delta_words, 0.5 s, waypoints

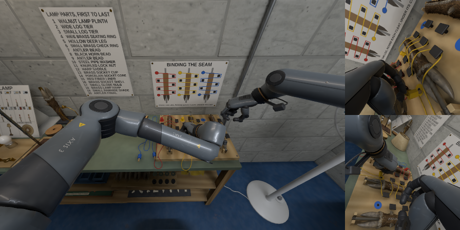R 271 362 396, 0 100 0, -90 0 44, 4, tips 18 32 107, 25 60 109, 6 44 75, -13 40 67. L 62 472 376, -42 90 4, 10 9 -99, 0, tips 15 -40 107, 24 -50 109, 6 -45 63, -14 -43 56. Base. Head 0 40. Camera 1284, 0 64 77, 100 0 0

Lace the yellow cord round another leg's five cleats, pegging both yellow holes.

R left 1 up 1 away 1 tipaway 0 open 1t500500500i500500500m500499501r500500500 L left 23 near 2 tipaway 0t503493497i499507495m500500500r500500500 B500500500
